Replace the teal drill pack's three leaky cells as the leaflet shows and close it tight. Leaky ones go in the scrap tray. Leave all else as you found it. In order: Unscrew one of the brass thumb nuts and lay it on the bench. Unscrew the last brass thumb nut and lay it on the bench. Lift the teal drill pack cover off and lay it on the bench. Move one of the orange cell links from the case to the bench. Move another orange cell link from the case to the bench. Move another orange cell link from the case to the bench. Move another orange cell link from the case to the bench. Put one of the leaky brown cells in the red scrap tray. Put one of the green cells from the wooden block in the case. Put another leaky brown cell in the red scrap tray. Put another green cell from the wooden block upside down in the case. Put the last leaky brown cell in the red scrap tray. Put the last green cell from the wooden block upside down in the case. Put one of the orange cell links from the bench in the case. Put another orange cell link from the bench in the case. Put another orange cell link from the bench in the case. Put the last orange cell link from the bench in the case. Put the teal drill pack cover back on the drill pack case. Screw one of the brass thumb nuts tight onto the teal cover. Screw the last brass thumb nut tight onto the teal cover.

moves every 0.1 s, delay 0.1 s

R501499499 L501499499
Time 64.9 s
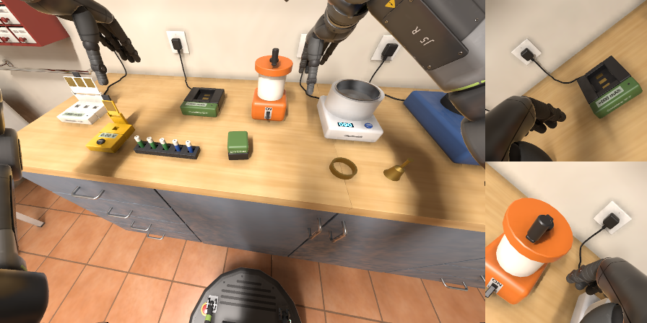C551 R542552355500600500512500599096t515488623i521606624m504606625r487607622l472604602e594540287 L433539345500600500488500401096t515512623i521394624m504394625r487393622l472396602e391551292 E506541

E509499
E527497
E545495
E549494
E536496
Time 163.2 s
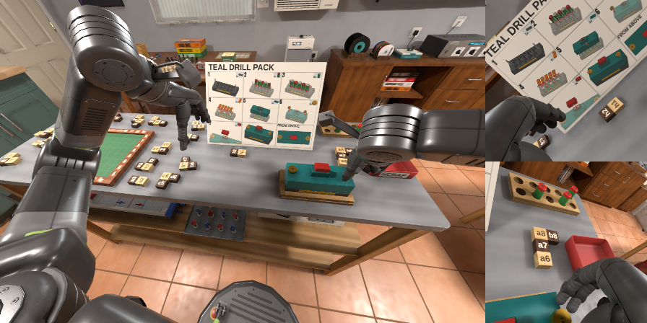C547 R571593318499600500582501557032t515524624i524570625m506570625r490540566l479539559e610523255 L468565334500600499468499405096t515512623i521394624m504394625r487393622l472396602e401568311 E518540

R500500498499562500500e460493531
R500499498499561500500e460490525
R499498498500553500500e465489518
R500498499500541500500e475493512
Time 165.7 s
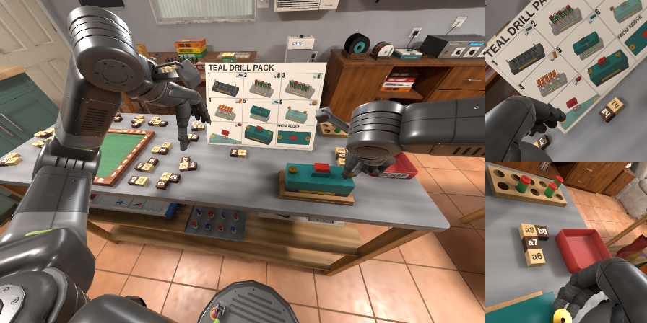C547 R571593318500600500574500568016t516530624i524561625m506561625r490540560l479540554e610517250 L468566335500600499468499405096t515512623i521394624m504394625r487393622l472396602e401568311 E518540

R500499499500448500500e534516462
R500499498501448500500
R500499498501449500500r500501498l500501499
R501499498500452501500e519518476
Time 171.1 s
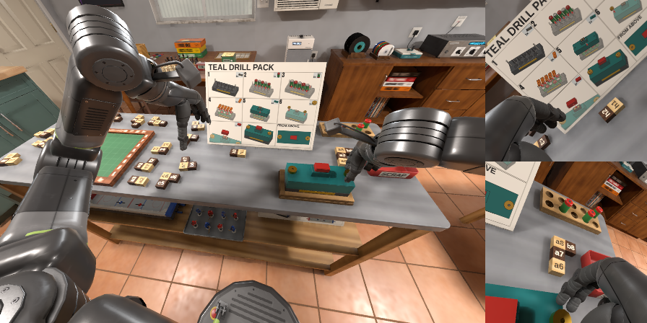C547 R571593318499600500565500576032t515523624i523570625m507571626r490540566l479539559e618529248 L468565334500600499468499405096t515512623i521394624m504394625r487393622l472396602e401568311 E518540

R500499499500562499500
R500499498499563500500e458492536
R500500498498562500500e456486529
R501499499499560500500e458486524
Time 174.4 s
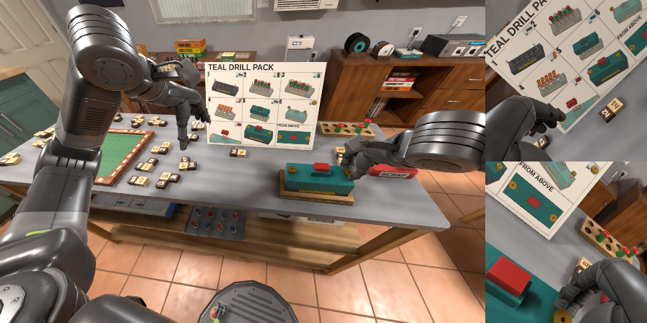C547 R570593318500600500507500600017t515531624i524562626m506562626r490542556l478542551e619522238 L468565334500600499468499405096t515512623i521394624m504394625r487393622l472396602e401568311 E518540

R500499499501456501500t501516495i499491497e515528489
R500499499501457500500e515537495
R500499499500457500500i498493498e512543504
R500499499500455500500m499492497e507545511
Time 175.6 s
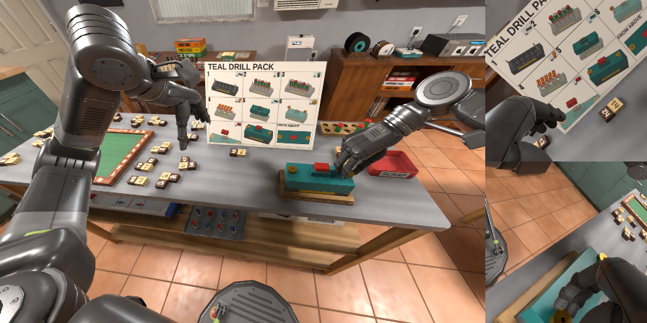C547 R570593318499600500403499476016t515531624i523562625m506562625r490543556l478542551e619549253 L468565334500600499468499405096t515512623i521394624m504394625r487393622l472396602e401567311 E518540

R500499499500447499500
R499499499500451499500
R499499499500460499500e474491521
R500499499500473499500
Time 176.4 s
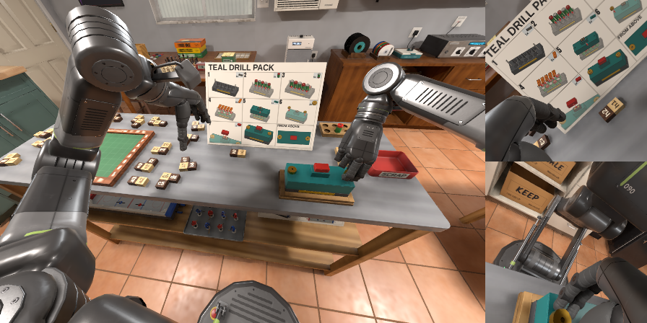C547 R570593318499600500452500412016t516531624i523562626m506561626r490543556l478542551e604545270 L468565334500600499468499405096t515512623i521394624m504394625r487393622l472396602e401568311 E518540

hold
hold
R500499499500501500500t499509497i499495498m500495498
R500499499500502500500t500503499i500498499m500498499
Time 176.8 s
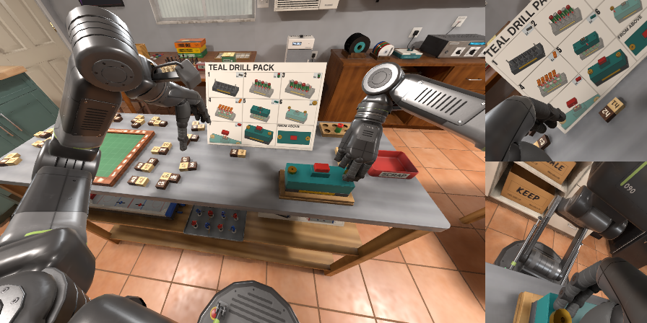C547 R571593318500600500452500412017t515530624i524562625m507562626r490543556l478542551e603545270 L468565334500600499468499405096t515512623i521394624m504394625r487393622l472396602e401568311 E518540

Rt500499500i500501500m499500500
R500499499500502500500t500499500i500501500m500501500
R500499499500502500500t500498500i499502500m500502500
R500499499501504500500t500498500i500502500m500503500
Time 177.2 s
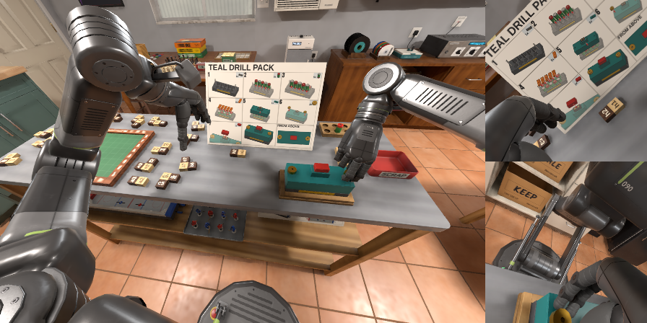C547 R570593318500600500450500413020t515529624i524564625m506563626r490543556l478542551e604545270 L468565334500600499468499405096t515512623i521394624m504394625r487393622l472396602e401568311 E518540

R500499499501510500500t500495500i500506500m500506500r500500501l500500501
R501499499500520500500i500507500m500506500r500498504l501498503
R501499499500536500500i500504500r500499503l500499503e521500481
R501499498500550500500r500498506l501498505
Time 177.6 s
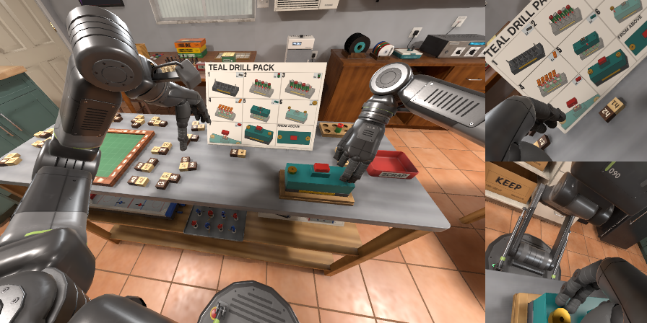C547 R570593318500600500431500428032t515524624i524571625m506570626r490541559l478540554e608546266 L468565334500600499468499405096t515512623i521394624m504394625r487393622l472396602e401568311 E518540

R501499498500560500500e537496458
R501498498500562501500m500500499r500500504l500500503
R501498499501563501500r500500502l500500502
R500499499501562501500r500500502l500500502e528492452
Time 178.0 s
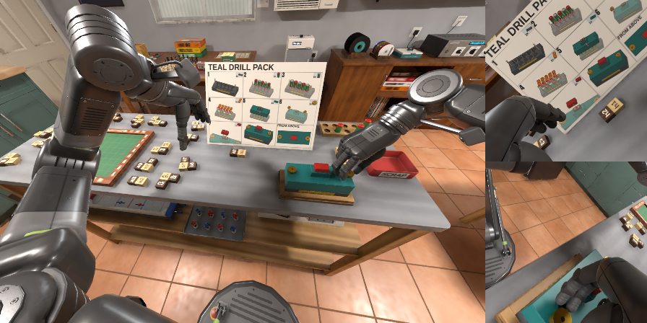C547 R570593318501600500400501497032t515523624i524570625m506570625r490541564l478540558e620545250 L468565334500600499468499405096t515512623i521394624m504394625r487393622l472396602e400568311 E518540

R500499499501559500500r500500502
R499498499501556500500r500500502e513477463 Le500499500
R499498499501551501500
R499498499501546501500e500471480
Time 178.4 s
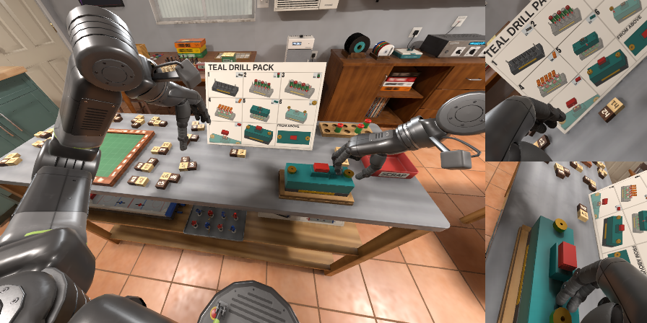C547 R570593318501600500424501565032t515523624i524570625m506570625r490540566l478539559e626537236 L468565334500600499468499405096t515512623i521394624m504394625r487393622l472396602e400567311 E518540

R500499499500543501500
R500499499500541500500
R499499499500541500500e495487501
R499499499500541500500e498501507
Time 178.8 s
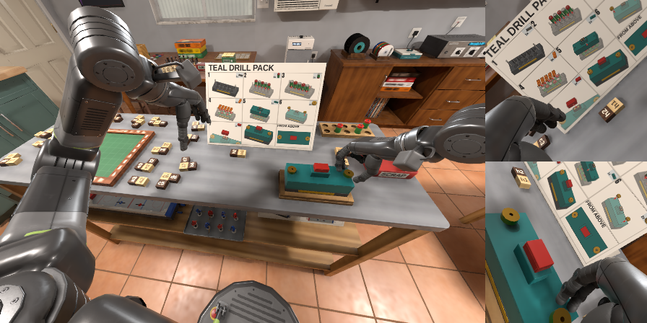C547 R571593318500600500462500593032t515523624i524570625m506570625r490540566l478539559e625530233 L468566335500600499468499405096t515512623i521394624m504394625r487393622l472396602e400567311 E518540

R500499499500546500500e497513518
R500499500500553500500
R500498500501558500500
R499498500501561499500
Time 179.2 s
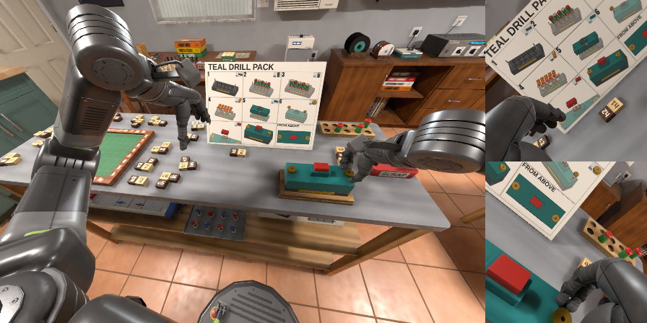C547 R570593318499600499522501598032t515523624i524570625m506570625r490540566l478539559e623531238 L468565334500600499468499405096t515512623i521394624m504394625r487393622l472396602e400567311 E518540

R499498499500562499500
R499499499499562500500e456482547
R500499499499563500500
R501499499499563499500e458489537
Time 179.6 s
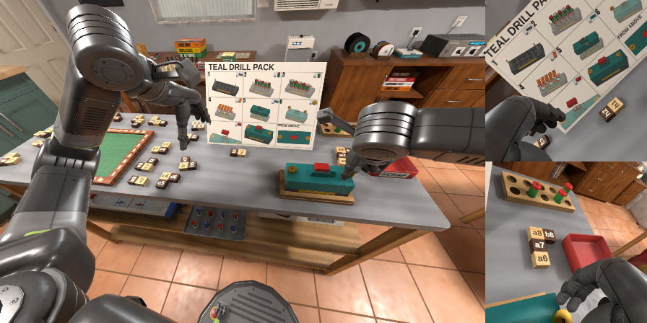C547 R570593318499600501585501553032t515523624i524570625m506570625r490540566l478539559e612526255 L468565334500600499468499405096t515512623i521394624m504394625r487393622l472396602e401567311 E518540

R500500498499563500500e456490533
R500500498499562500500e457485525
R500498498499555500500e463486518
R500498498499544500500
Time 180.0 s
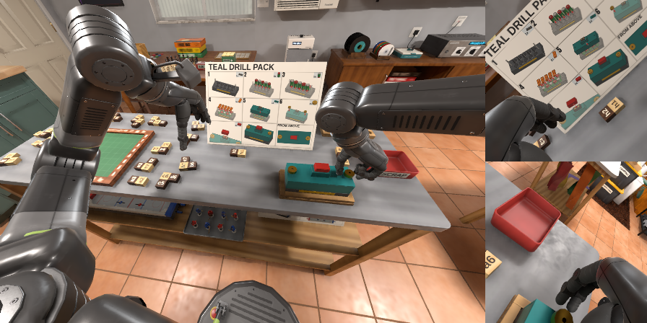C547 R571593318500600501597500475032t515523624i524570625m506570625r490540566l478539559e596521267 L468565334500600499468499405096t515512623i521394624m504394625r487393622l472396602e401567311 E518540

R500499499500528500500
R501499499500514500500
R501499499
hold
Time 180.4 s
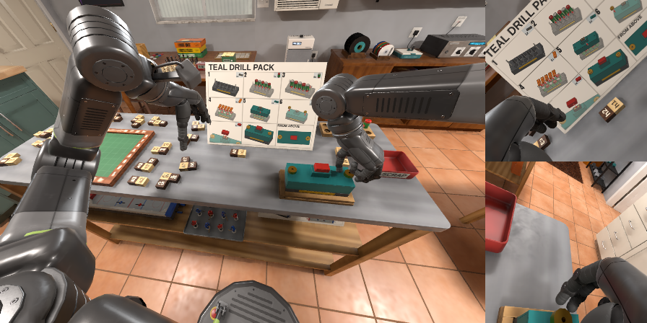C547 R571593318500600500583500444032t515523624i524570625m506570625r490540566l478539559e590521271 L468565334500600499468499405096t515512623i521394624m504394625r487393622l472396602e401567311 E518540

hold
R500499499500499500500t500503500i500496500m500497500
R501499499500498500500t500505500i500495500m500496500
R501499499500497500500i500495500m500496500
Rt500504500i500495500m500496500
R500499498500498500500t500504500i500495500m500496500
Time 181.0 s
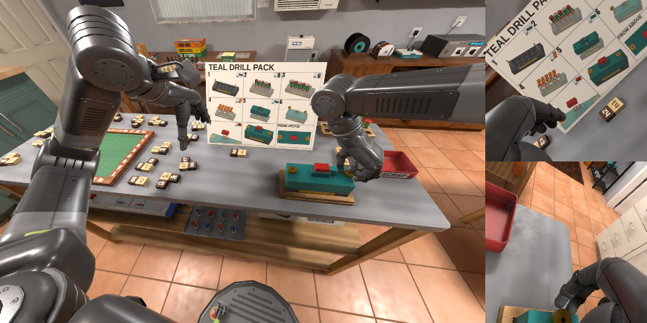C547 R571593318500600500584500446024t515527624i524566625m506567625r490540566l478539559e590520271 L468565334500600499468499405096t515512623i521394624m504394625r487393622l472396602e401567311 E518540

R500499498500497500500t500504500i500494500m500496500
R500499498500491500500t500499500i500499500m500495500
R500500499500483501500t500504499i499497499m500499499
R500500499500469501500t500511497i499494498m500497498r500500497l501500498e508492490
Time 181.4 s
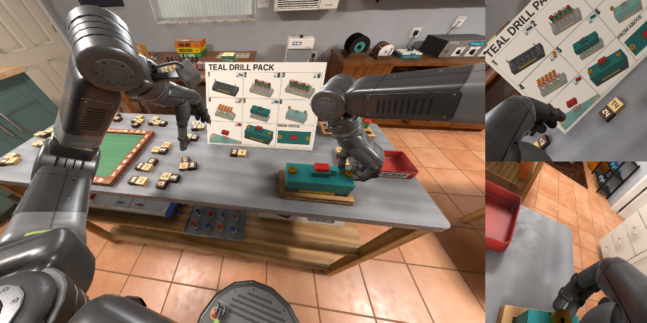C547 R571593318500600500587500450019t515529625i524562626m506563626r490540566l478539559e590520270 L468565334500600499468499405096t515512623i521394624m504394625r487393622l472396602e401567311 E518540

R500499499500457500500t501513497i499493498m500497498
R501499499501450500500t500511497m500496499r500500497l501500497
R501499499501448500500t500511497m500495499r500500497e526492475
R501499499501448500500t500513496i498492497m500494498l500500498
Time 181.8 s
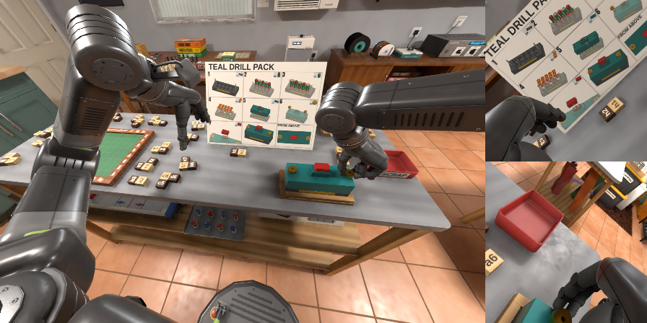C547 R570593318500600500600500498017t516531624i524562626m506564625r490540563l479539557e595517265 L468565334500600499468499405096t515512623i521394624m504394625r487393622l472396602e401567311 E518540

R501499499500447500500t501514495i498492497m500493497r500500497l500500498
R501499499500447500500t501515495i498491497r500500497l500500498e535505466
R501499499500448500500l500501498
R501499498500447500500r500501497l500501498
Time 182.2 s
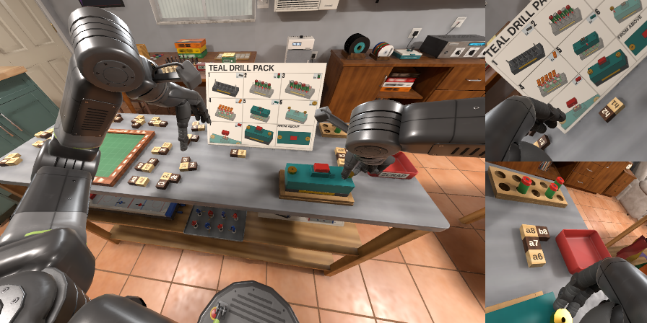C547 R570593318500600500579500561016t515531624i524561625m506563625r491540560l479539554e607517254 L468566335500600499468499405096t515512623i521394624m504394625r487393622l472396602e401568311 E518540

R500499498500448500500e535518462
R501499498500447501500
R501499499501448501500r499501499l500501499e525520468
R501499499501451501500
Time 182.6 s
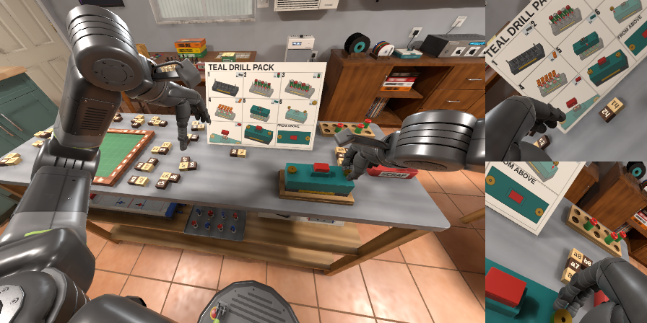C547 R570593318500600499523501597016t515531624i524561625m506563625r491541557l479540552e619522240 L468565334500600499468499405096t515512623i521394624m504394625r487393622l472396602e400567311 E518540

R500499500501455501500
R500499500500458501500t502515495r500501499l500501499e512528495
R500499500500458500500e511534501
R501499499500457500500
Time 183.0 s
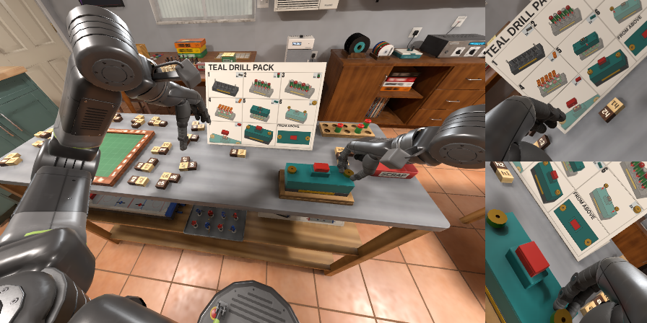C547 R570593318500600500457500590016t515531624i524561625m506563625r490542556l478542551e626534233 L468565335500600499468499405096t515512623i521394624m504394625r487393622l472396602e400567311 E518540

R501499499500455500500
R500499499500452501500
R500499499500449500500e491518529
R499499499500447500500
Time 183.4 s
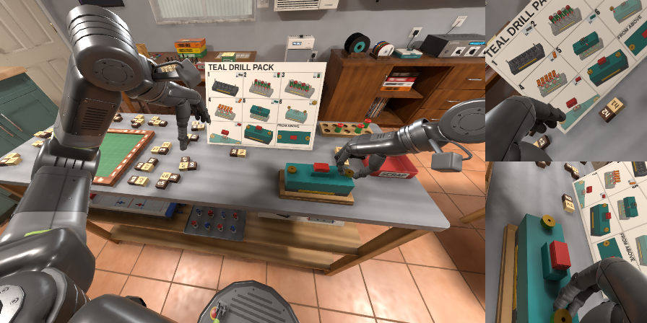C547 R571593318500600500418500558016t515531624i524561625m506563625r490542556l478542551e627541237 L468565334500600499468499405096t515512623i521394624m504394625r487393622l472396602e400567311 E518540

R499499499500446500500e480507539
R499499499500447500500
R500499499500446500500
R500499499500447500500e468503543
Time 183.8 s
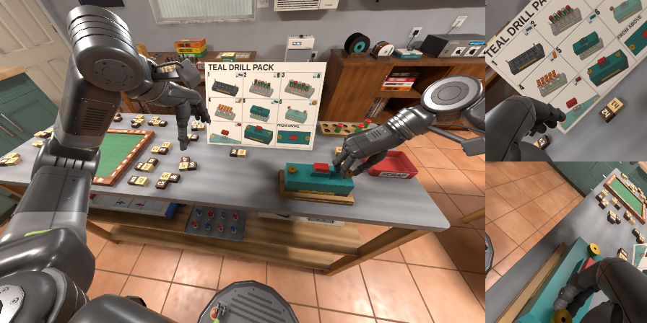C547 R570593318500600500400500493016t515531624i524561625m506563625r490542556l478542551e620545251 L468565334500600499468499405096t515512623i521394624m504394625r487393622l472396602e400567311 E518540

R500499499500447499500
R499499499500448499500
R499499499500455499500e470497528
R500499499500466499500
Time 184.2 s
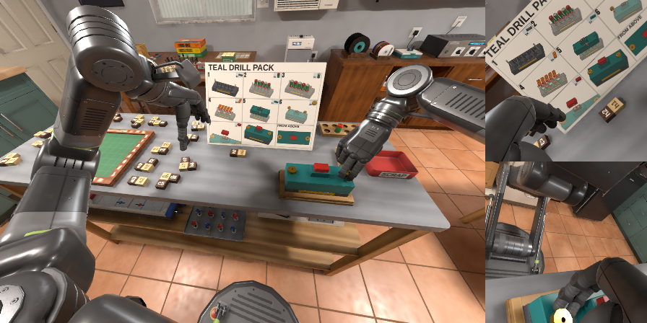C547 R570593318499600500432499426016t515531624i524561625m506563625r490542556l478542551e607547267 L468565334500600499468499405096t515512623i521394624m504394625r487393622l472396602e400567311 E518540

R500499499500480498500e486493510
R500499499500491498500
Rt501513496i499493497m499495498
Rt501511497i499494498m499496499
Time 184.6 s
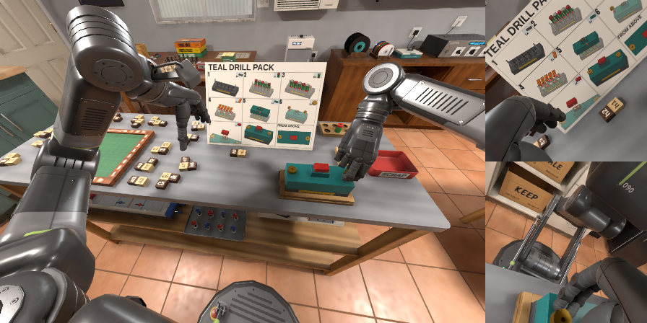C547 R570593318499600500452500412016t515531624i524561625m506563624r490542556l478542551e603545270 L468565334500600499468499405096t515512623i521394624m504394625r487393622l472396602e400567310 E518540

Rt501512497i499493498
hold
R500498498r500501500
R500497498
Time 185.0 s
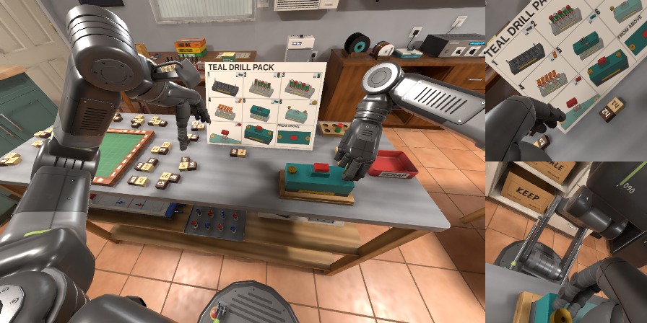C547 R570593318500600500452500412016t515531624i524562625m505563625r490542556l478542551e603545270 L468565334500600499468499405096t515512623i521394624m504394625r487393622l472396602e400567311 E518540

R500496498
R500495499
R500495499
R501495499
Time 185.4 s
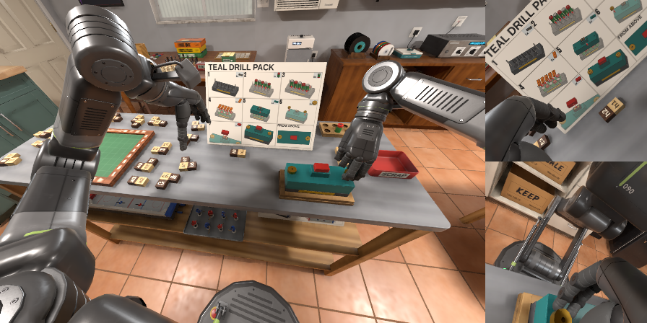C547 R570592318500600500452500412016t515531624i524561625m505563625r490543556l478542551e603544270 L468565334500600499468499405096t515512623i521394624m504394625r487393622l472396602e400567310 E518540

R501496499
R501497499t501510497i498494498m501496498
hold
hold
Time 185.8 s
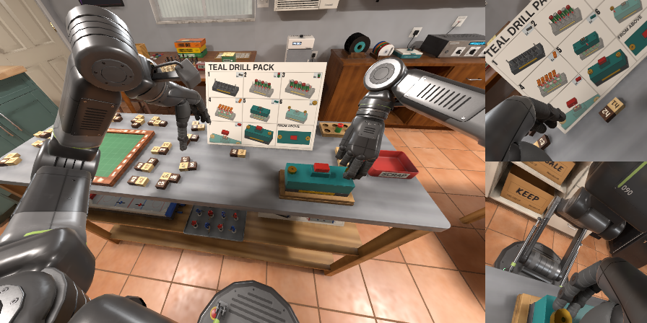C547 R570591318500600500452500412016t515531624i524561625m506563625r490543556l478542551e603544270 L468565334500600499468499405096t515512623i521394624m504394625r487393622l472396602e401567311 E518540

R500491499
R500483499
R500476499501501500500e497485499
R501476498500503500500e497481497
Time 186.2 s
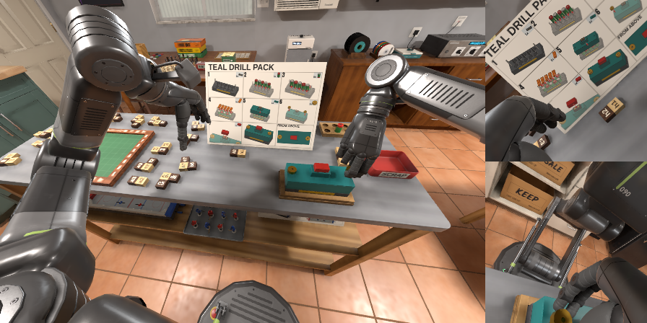C547 R570588318500600500452500412017t515531624i524561625m506563625r490543556l478542551e603543270 L468565334500600499468499405096t515512623i521394624m504394625r487393622l472396602e400567310 E518540

R503478496500509500500e503484493
R505482494500516500500e511491487
R510488489500525500500e522495479
R513493486500531500500e529497471
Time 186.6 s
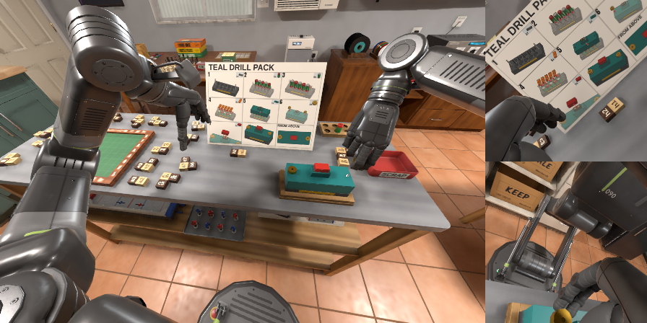C547 R571580317500600500443500418017t515531624i524561625m506563625r490543556l478542551e604537268 L468565334500600499468499405096t515512623i521394624m504394625r487393622l472396602e401567310 E518540

R515499483500535501500t501511497e534500464
R515504483500537501500e534502461
R514507485500538500500t501512497i499493498
R512509487500538500500t501514496i499492498m500494498
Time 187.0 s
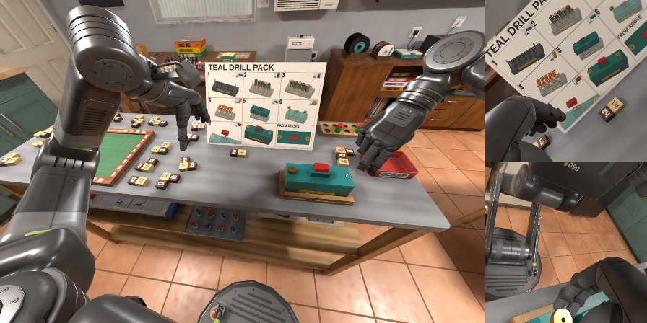C547 R576579312500600500414500449017t515531624i524561625m506563625r490543556l478542551e615537255 L468565334500600499468499405096t515512623i521394624m504394625r487393622l472396602e400567311 E518540

R510511488500538500500t502516495i498491497
R510511489501538501500t502515495e524506457
R509512490501537500500m499493497e518504459
R508513491501537500500e516504458
